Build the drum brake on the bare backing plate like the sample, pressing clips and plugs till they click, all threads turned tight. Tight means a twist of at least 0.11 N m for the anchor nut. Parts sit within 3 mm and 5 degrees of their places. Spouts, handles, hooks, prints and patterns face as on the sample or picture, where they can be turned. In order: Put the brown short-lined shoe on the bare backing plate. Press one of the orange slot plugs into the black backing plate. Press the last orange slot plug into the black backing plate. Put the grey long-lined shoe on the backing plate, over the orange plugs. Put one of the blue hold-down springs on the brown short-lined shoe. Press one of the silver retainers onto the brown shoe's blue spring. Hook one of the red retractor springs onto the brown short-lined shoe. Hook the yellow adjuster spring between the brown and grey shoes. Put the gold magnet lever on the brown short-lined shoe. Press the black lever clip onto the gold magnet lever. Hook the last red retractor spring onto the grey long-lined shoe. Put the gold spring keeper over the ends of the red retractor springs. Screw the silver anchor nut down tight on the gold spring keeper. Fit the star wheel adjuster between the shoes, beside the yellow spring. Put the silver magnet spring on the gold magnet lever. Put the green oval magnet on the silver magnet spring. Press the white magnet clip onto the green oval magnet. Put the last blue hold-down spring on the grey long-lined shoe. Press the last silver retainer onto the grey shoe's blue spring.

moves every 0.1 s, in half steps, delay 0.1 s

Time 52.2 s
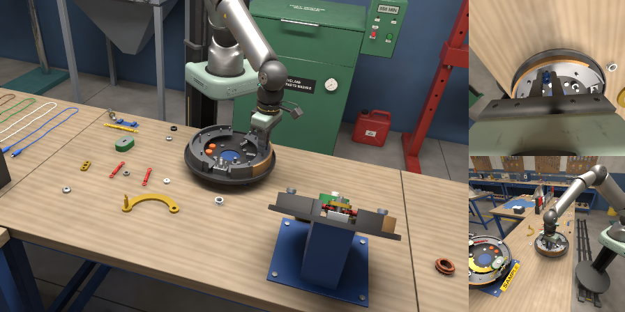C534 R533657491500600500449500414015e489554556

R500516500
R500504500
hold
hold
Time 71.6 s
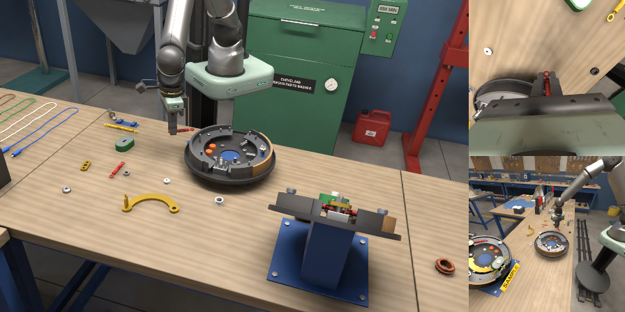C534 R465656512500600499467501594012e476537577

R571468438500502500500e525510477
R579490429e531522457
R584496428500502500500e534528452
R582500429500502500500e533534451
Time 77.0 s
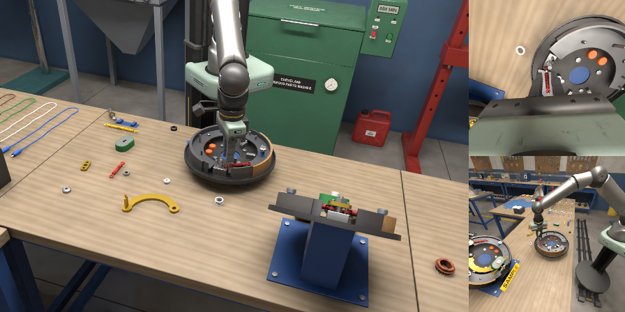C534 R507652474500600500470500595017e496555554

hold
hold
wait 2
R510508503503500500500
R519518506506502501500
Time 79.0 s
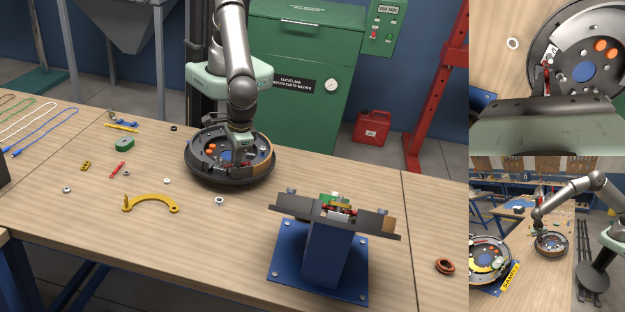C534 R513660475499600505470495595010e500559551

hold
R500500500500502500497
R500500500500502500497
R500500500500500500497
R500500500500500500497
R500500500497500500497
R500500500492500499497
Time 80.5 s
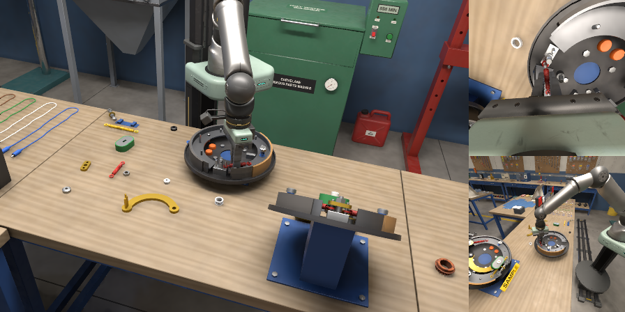C534 R513660475502600495471505595010e498555554

R501500502500500500506
hold
hold
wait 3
R500492500
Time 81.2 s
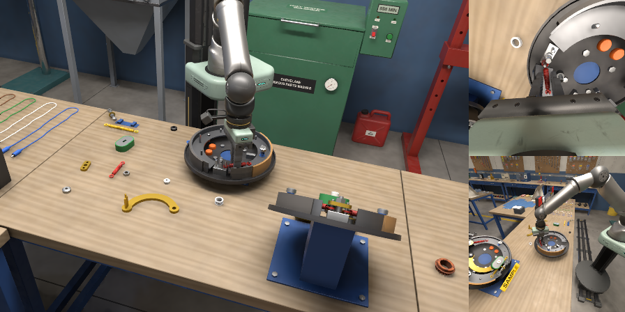C534 R513660475501600495471505595016e498555554

R500484500
R499476498506500501500
R499474498510500503500
R500484500507500502500
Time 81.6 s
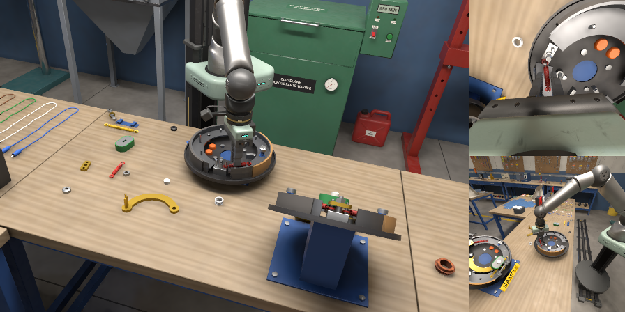C534 R513657475501600497471503596016e498554555

hold
R500500500
hold
hold
R494486505500502500500
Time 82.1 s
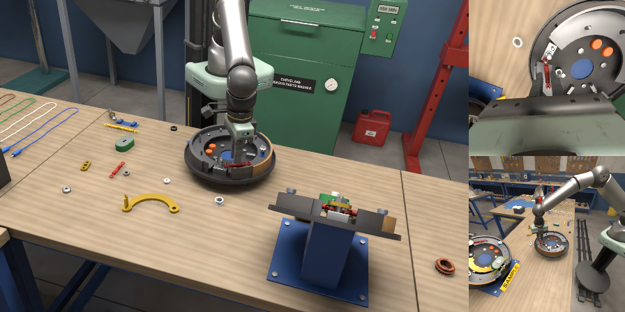C534 R513655475500600500471500596016e499554555

R484472512500504500513
R455476531500508500500
R427490549500512500500
R414496559500514500500e457460542
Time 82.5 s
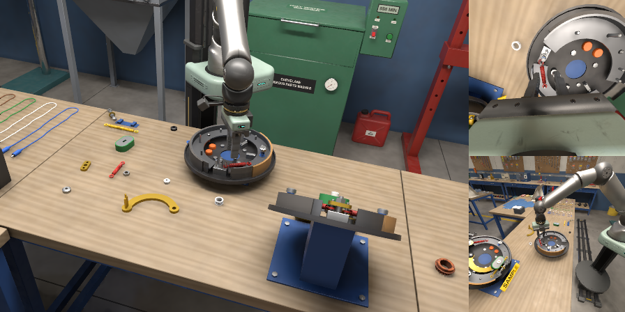C534 R508651479500600500474500596029e497550558

R414498562500514500500
R413500560500516500500
R414500562502516499500
R414500562503514500500
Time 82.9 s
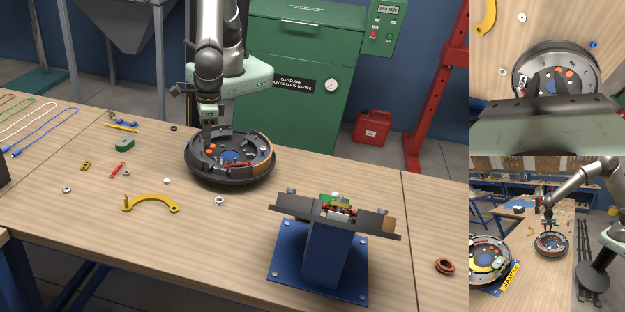C534 R489650492500600499485501599029e489541568

R414500559501514502500
R414500559500516500500e466480538
R412500560500516500500e463482537
R414500562500514500500
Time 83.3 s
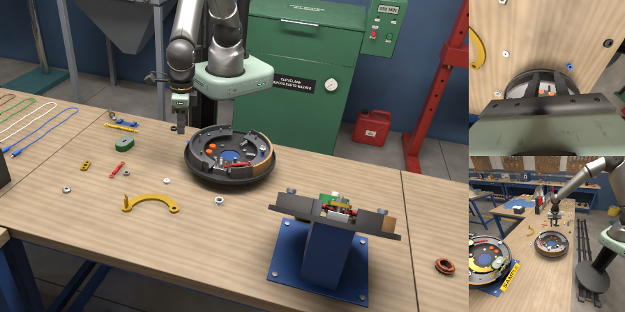C534 R469650505500600500497500600029e482536576

R415500560500514500500
R415500560503514500500
R414502559501514502500
R414506559500516500500
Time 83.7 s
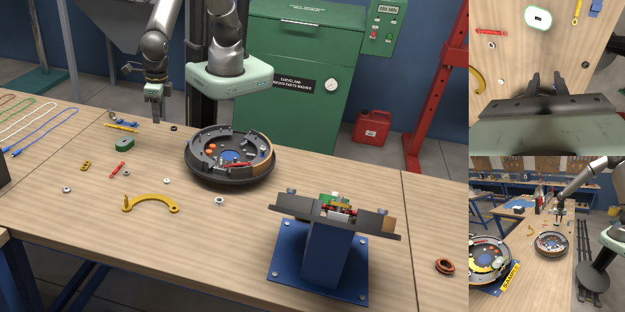C534 R450650519500600500508500600029e475533584

R412512560500516500500
R417520559500514500500e459508518
R419530558500514500500e454514515
R425546550500512500500e452522503
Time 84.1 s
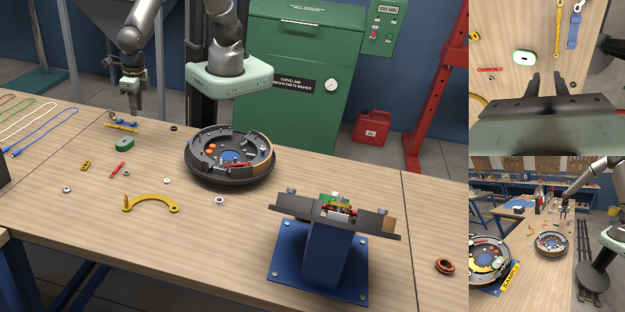C534 R431653532500600500520500598029e467533589

R439556542500510500500e454528495
R457560529501508502500e460530487
R476556515501504502500
R490542507500502500500
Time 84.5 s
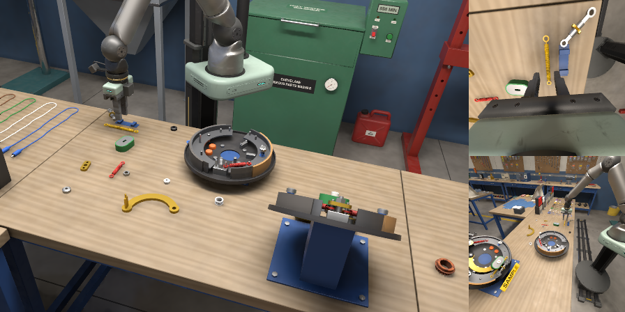C534 R417665542500600500528500596029e457539588

R498526504
R500510500
hold
R500500500
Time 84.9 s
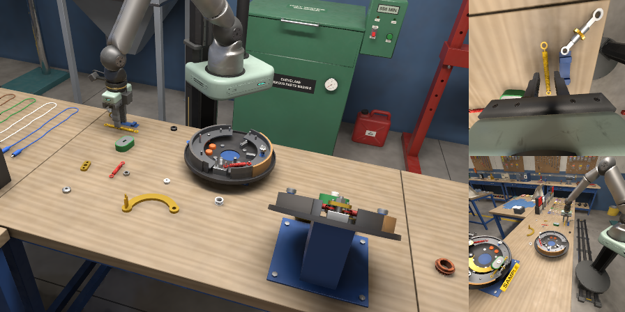C534 R416671543500600500528500596029e454543586

hold
hold
R500512500
R500524500
R500524500
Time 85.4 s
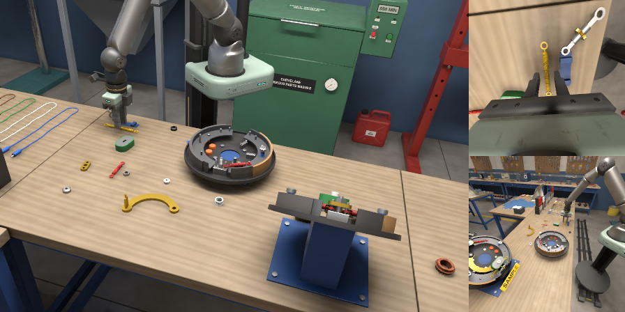C534 R416673543500600500528500596029e454543585

R500516500
R500508500
hold
R500500500
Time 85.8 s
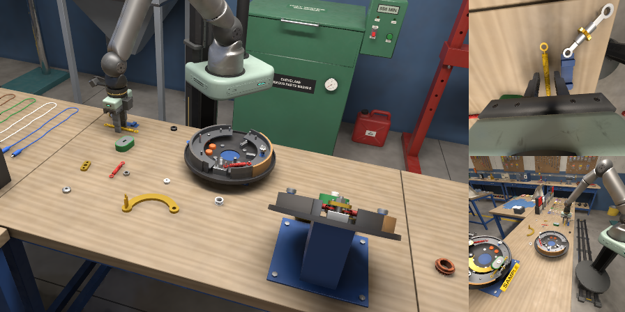C534 R416676543500600500528500596029e452545584

R500500500500500500471
hold
hold
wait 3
R502480499
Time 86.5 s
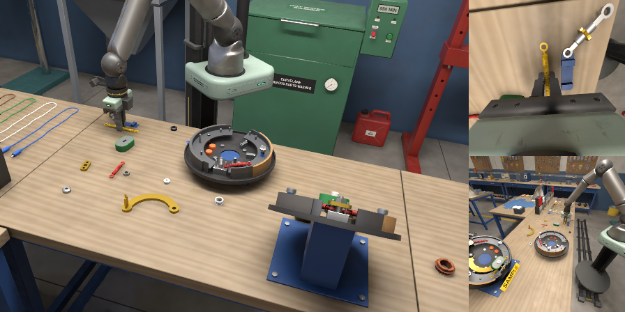C534 R416676543500600500528500596009e452545584

R506458498
R528436494
R552426486
R577434480
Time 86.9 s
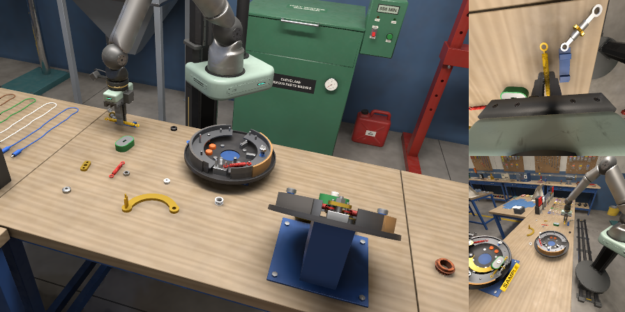C534 R419668542500600500529500596009e457540586

R593454478
R601472475e555472507
R605482474e550480503
R607490473e548484497
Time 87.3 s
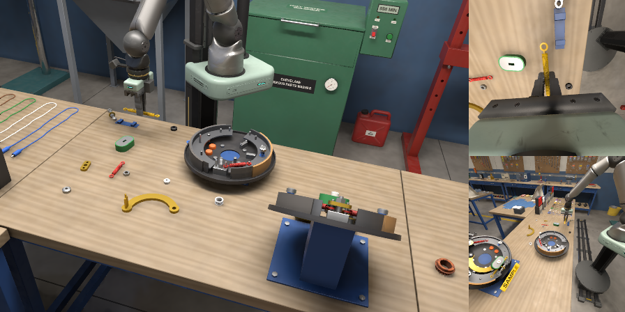C534 R438657537500600500528500596009e471531589

R609496472
R607500473
R607500473
R607500473
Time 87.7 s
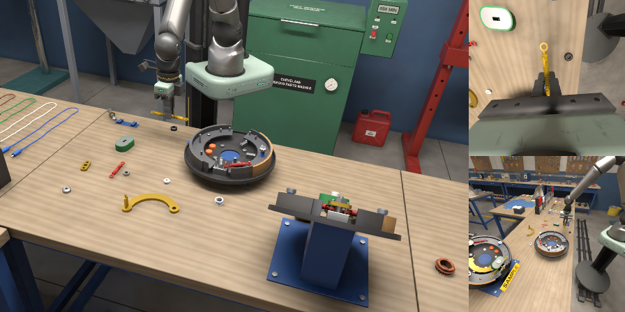C534 R462655531500600500528500596009e482529588

R607500473500498500500
R605500474
R605500474
R605500474e535506484
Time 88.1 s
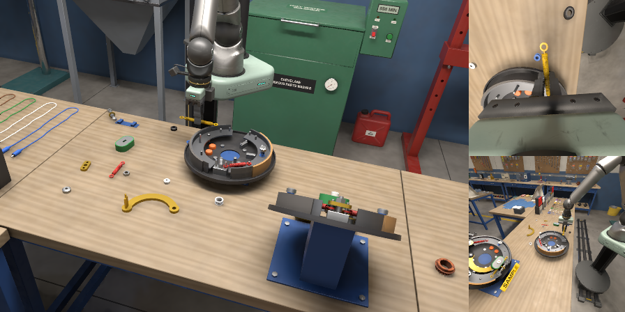C534 R486655525500600500528500596009e493528584

R600500473
R586500478
R571500482
R546500488
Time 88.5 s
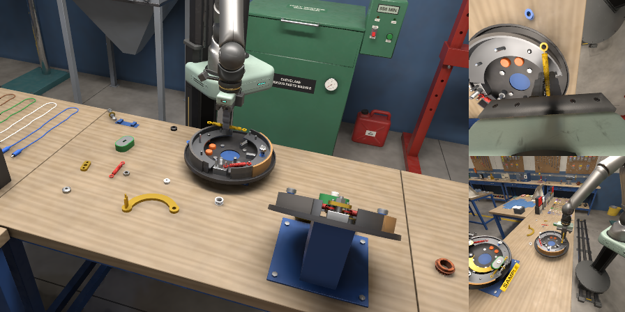C534 R508655520500600500528500596009e501530581

R527500493
R512500496
hold
hold
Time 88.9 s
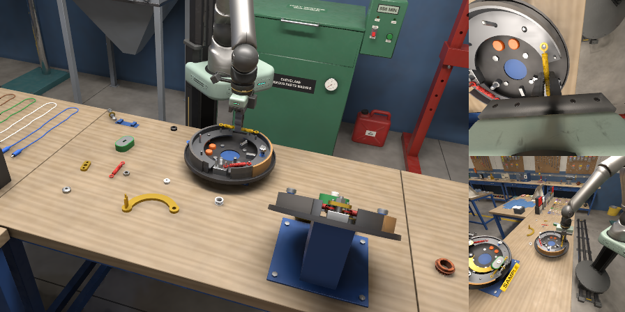C534 R515655518500600500528500596009e504531579

hold
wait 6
R501504502
R501510502
R498512501
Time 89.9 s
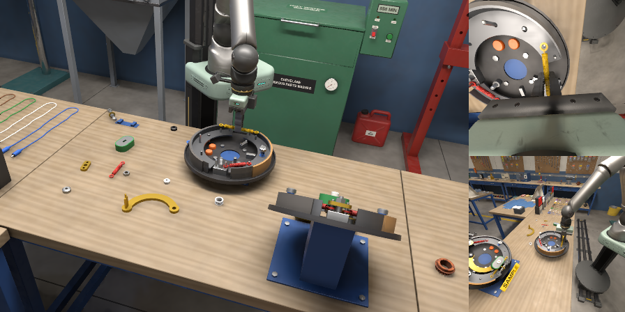C534 R515656518500600500528500596009e504531579

R498512501
R500510500
R502510499
R500510500
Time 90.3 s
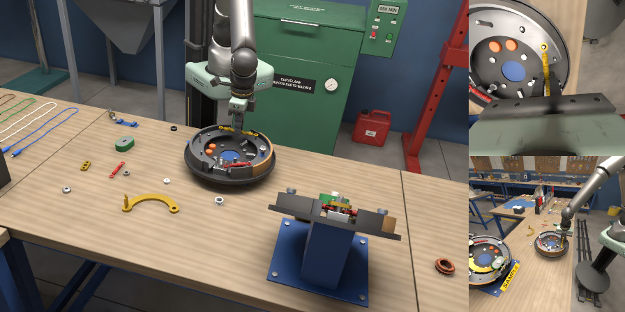C534 R515658518500600500528500596009e505532577

R500512500
R500514500
R500514500
R500508500500500500500
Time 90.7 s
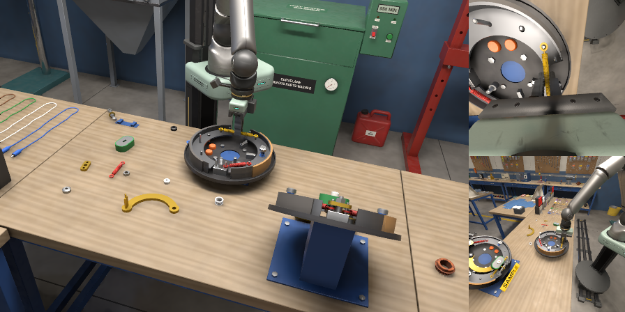C534 R515660518500600500527500596010e505533577

hold
hold
R500504500501500502510
R500504500501500502505
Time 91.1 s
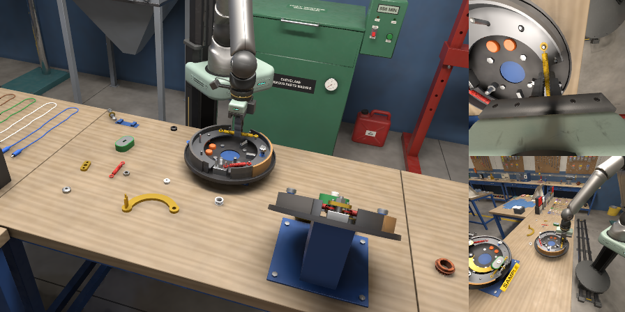C534 R515660518501600500527500596011e504533576

hold
hold
hold
hold
R509482498
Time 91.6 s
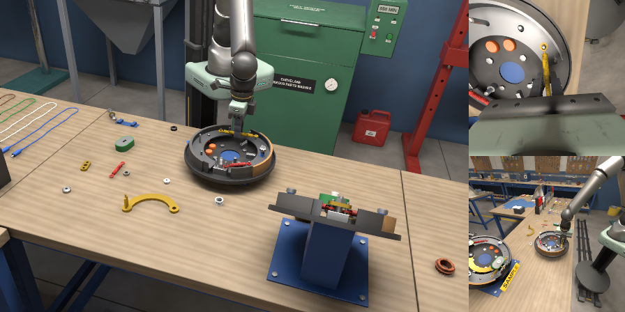C534 R515661518500600500527500596014e505533576

R521468495
R534468492
R540478487500500500485
R534490489
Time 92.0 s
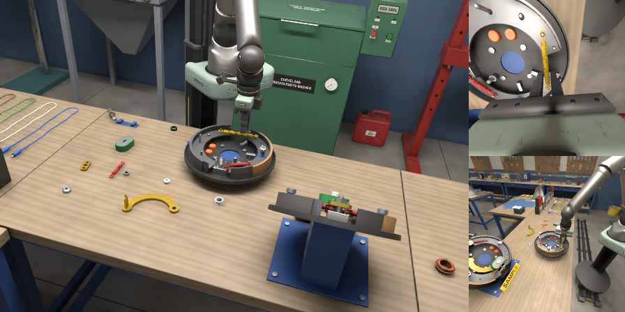C534 R521655517500600500527500596014e507532578

R524498492
R514506495
R504514499
R500518500
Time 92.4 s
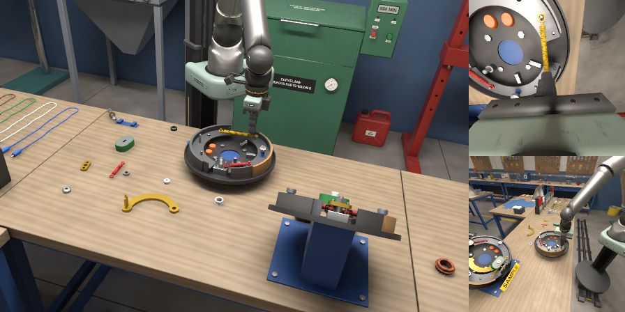C534 R526655515500600500527500596000e509532577

R498518501
R500520500
R500526500
R498530501500500500500
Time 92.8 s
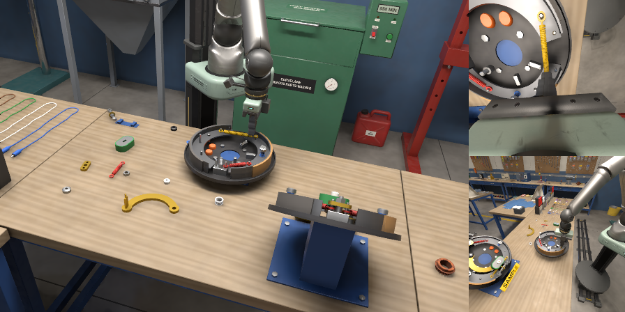C534 R526657515500600500527500596000e510533576

R500528503
R500530503
R500532503
R498534501
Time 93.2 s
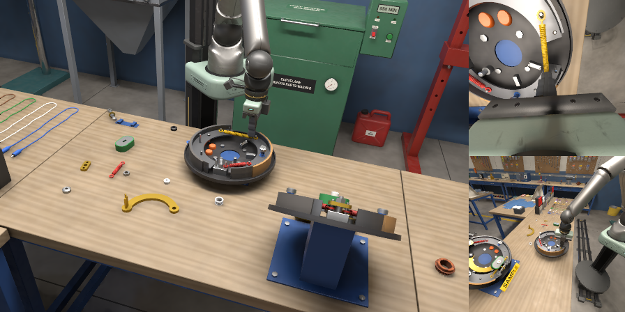C534 R526658515500600499528501596000e510534575

Re494516482
hold
hold
hold
